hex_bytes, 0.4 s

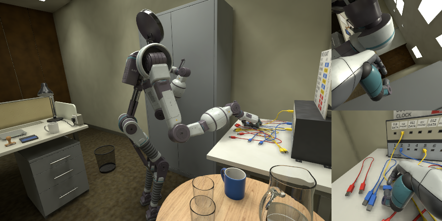R 631 468 1185, 33 82 47, 83 -1 -55, 7, tips 24 39 133, 26 78 135, 9 54 92. L -4 -25 1620, -23 -18 96, 97 -1 24, 7, tips 24 -39 133, 26 -78 136, 9 -54 93. Base. Camera 1251, -2 24 97, 100 7 0

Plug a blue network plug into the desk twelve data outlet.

7D08207FB7E17E983BF167FF8108007FB7F37FD800800800800800800800800800F1C800800800800800800800800800800800800
